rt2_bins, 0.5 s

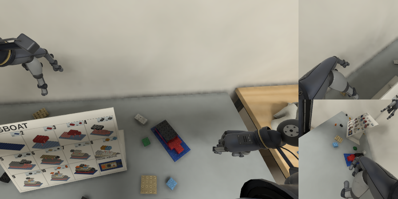R 245 -320 112, 0 0 -100, 27 96 0, 22, tips 17 21 106, 17 72 107, 6 43 74, -10 40 66, -21 39 59. L 482 251 357, 0 0 -100, -99 12 0, 89, tips 15 6 124, 24 -97 127, 6 -98 125, -10 -40 66, -22 -39 60. Base. Camera 124 -10 666, 60 -8 -79, -13 -99 0

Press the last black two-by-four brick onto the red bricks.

0 128 128 128 128 128 128 195 128 128 128 128 128 128 128 128 128 128 128 128 128 128 128 115 204 141 127 126 93 31 128 128 128 127 126 128 128 128 128 128 128 128 128 128 128 128 128 128
